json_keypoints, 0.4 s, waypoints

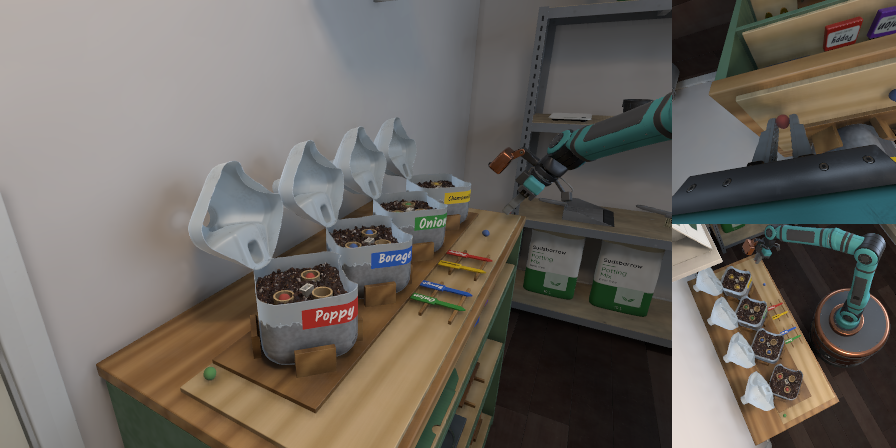R 676 -313 42, 54 19 -82, -32 95 0, 17. Camera 124 787 436, 73 -59 -36, -64 -77 -2
{"arm": {"points": [610.5, -335.4, 140.3, 681.5, -330.5, 42.0, 669.8, -295.5, 42.1]}}

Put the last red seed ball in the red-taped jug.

{"arm": {"points": [583.8, -186.5, 193.6, 654.5, -180.6, 95.3, 643.5, -147.7, 95.4]}}
